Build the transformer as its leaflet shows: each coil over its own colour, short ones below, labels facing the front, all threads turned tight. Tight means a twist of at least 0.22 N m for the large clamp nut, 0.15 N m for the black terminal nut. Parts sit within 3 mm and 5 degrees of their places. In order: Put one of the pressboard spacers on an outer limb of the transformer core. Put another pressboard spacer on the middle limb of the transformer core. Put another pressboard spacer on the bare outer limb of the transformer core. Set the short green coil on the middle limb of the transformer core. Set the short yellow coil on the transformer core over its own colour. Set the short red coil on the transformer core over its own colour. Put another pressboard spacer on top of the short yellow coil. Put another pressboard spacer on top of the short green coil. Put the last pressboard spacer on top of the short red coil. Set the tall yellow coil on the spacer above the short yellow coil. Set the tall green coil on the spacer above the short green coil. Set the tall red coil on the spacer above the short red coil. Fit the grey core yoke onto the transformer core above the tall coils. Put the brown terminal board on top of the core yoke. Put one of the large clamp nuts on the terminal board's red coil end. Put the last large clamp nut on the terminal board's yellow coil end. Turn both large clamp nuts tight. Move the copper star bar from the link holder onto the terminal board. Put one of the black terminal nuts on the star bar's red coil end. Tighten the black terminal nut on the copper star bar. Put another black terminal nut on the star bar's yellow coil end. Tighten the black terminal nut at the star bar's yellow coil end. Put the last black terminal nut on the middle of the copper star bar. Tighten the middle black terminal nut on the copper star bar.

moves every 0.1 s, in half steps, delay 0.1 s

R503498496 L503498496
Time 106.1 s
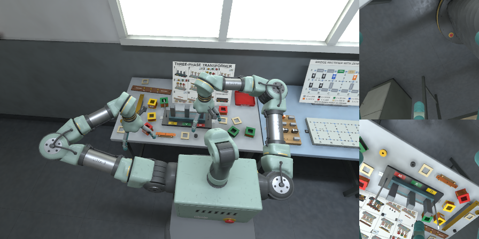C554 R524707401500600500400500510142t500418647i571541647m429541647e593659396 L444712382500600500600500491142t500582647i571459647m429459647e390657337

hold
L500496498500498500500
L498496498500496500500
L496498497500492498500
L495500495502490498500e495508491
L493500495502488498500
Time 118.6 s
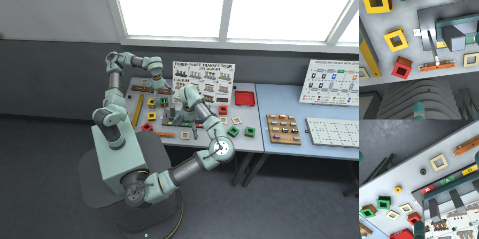C554 R507726405500600500461500592142t500418647i571541647m429541647e536679341 L464738471500600500597500523142t500582647i571459647m429459647e401693499

R524502413500498500500 L471518546502466499500t500488500i490506500m510506500
R531504385500496500500 L462524563502454499500t500490500i490506500m510505500
R535504367500496500500 L456530576502446499500t500493500i491505500m509505500
R536504362500496500500 L453532580504442500500t500494500i490505500m510506500
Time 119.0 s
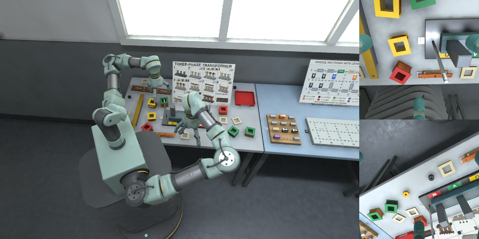C554 R511727391500600500460500591142t500418647i571541647m429541647e540680328 L460741479501600501591499541123t500570647i560465647m440465647e394699498

R536504362500494500500 L453532582504442500500t500495500i490505500m509506500
R536504362500494500500 L453534582504440500500t500494500i491506500m509506500
R536504362498494501500 L454534584503440498500t500493500i491506500m510506500
R538504361498494501500 L454534584503440498500t500492500i490506500m510505500
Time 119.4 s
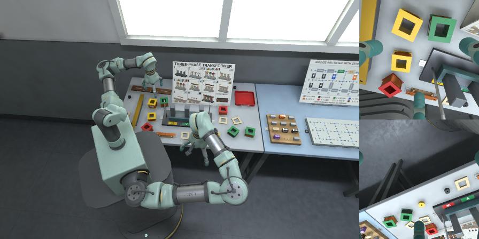C554 R518728366500600501456499590142t500418647i571541647m429541647e543683301 L451748495501600502570498572101t500562647i549471647m451472647e383707496

R538504361498494501500 L452532585503442498500t500492500i496502500m504502500
R536504362499494498500 L451532583503442498500t500492500i496502500m504502500
R536504362499494498500 L453532582503442498500t500492500i497502500m503502500e480522489
R536504362 L453532582503440498500t500496500i499501500m501501500e486522492
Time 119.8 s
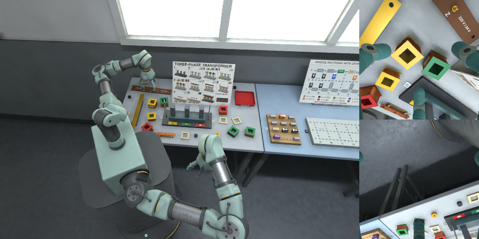C554 R525729340500600501453499588142t500418647i571541647m429541647e535686272 L443755511501600503538496593083t500552647i541476647m459476647e375712493

R537504364498496501500 L454532584503440498500t500494499i487507498m513507498
R534504370497496499500 L454534584503440498500t500497500i499500500m501501500
R528504392499496498500 L454534584505442497500t500491499i490505498m510505498
R521502421 L453534582505442497500t500499500i505497500m495497500
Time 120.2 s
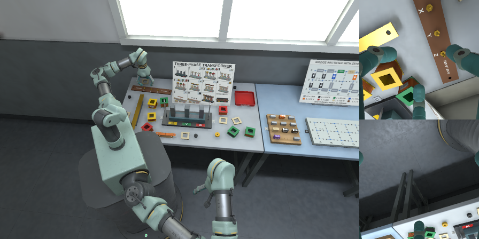C554 R532730315499600501450499587142t500418647i571541647m429541647e521691248 L434762527501600505499495600066t500545646i534480646m466481646e373715492

R512500456 L453532580504444495500i504498500
L459530577504446495500m494497501
L467522563502456496500
R500498500498500501500 L475514544503468498500
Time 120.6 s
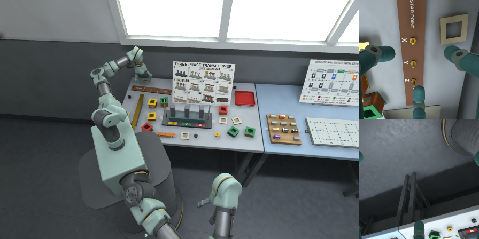C554 R535731305500600501449499586142t500418647i571541647m429541647e514694241 L426768543501600507463494593071t500544646i537478646m463478646e373716492

L485506522
L492500507502494499500
hold
R498498497
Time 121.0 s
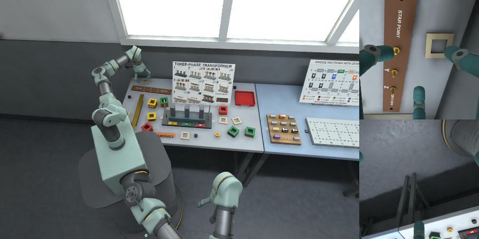C554 R535731305500600500449500586142t500418647i571541647m429541647e514694241 L423771549501600508450494587072t500544646i538478646m462478647e374715492

hold
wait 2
R500496496
hold
hold
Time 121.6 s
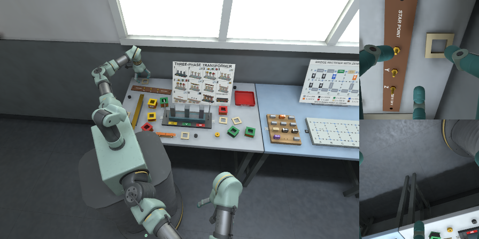C554 R535731305500600500449500586142t500418647i571541647m429541647e514694241 L423771549501600508450494586072t500544646i538478646m462478647e374715492

R498498497
hold
hold
L508490477501508502500t500506500i506497500m495497500e495512496
L519484452499520503500
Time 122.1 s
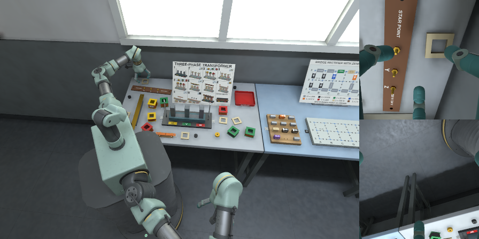C554 R535731304500600500449500586142t500418647i571541647m429541647e514694241 L423771549501600508450494587072t500544646i538478646m461478647e374715492

L532476419499534503500
L542470396498546504500
L549466380498552504500
L553466375498554504500e500498500
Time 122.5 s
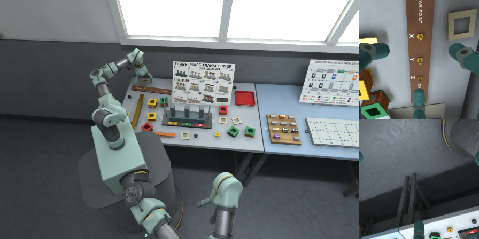C554 R535731304500600500449500586142t500418647i571541647m429541647e514694241 L429767534501600507472493596084t500550646i543475646m457475647e371717491

L555466374498556504500e507492505
L555466374498556504500e518486511
L555466374498556504500e530480515
L554468372496554505500
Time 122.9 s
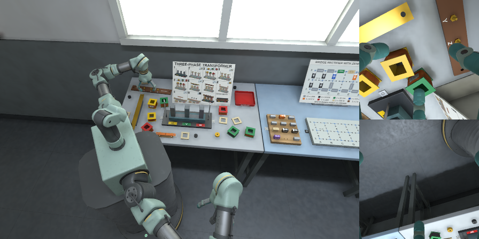C554 R535731304500600500449500586142t500418647i571541647m429541647e514694241 L439761511500600507507493600084t500550646i544475646m457475647e371716491

L556468373495554503500
L556468373495554503500
L560468376497556502500
L568468381497554502500
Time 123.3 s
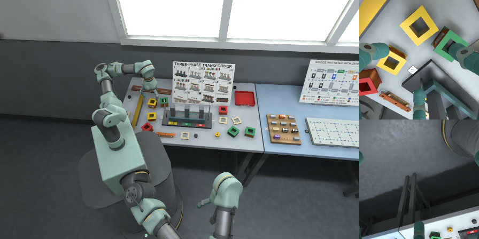C554 R535731304500600500449500586142t500418647i571541647m429541647e514694241 L450755487500600505541495591084t500550646i544475646m457475647e380710495

L583468388496548500500e621416523
L597466396496542500500
L604474399497536499500
L604488396497532499500
